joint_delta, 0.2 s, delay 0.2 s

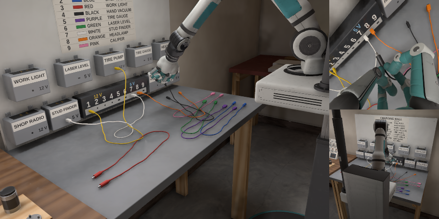R joints -19 28 112 -62 19 -98, 668 130 166, 57 -11 -82, -81 9 -58, 14, tips 0 28 99, 25 -9 109, 8 0 140, -8 -1 140, -25 -9 109. Torso joints 752. Base. Camera -190 1130 526, 60 -71 -36, -78 -63 -5

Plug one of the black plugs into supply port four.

R426555414609520405486t500500500i500500500m489498494r511499495l500500500 B500500500
